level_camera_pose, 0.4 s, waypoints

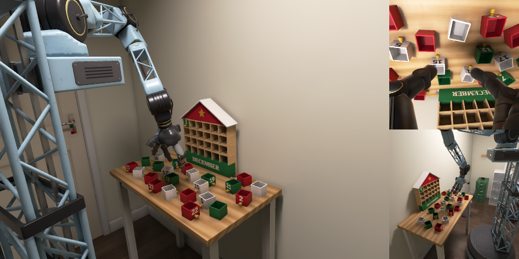R -115 390 985, 12 97 22, -64 -9 76, 61, tips 0 -43 176, 30 124 157, 0 41 178, -30 122 160. Camera 562, -2 25 97, 100 7 0
R471597496512597522436491576061t500500500i500500500m500500500r500500500

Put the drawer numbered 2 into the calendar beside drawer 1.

R507606483510596526427489567061t500499501r500504496
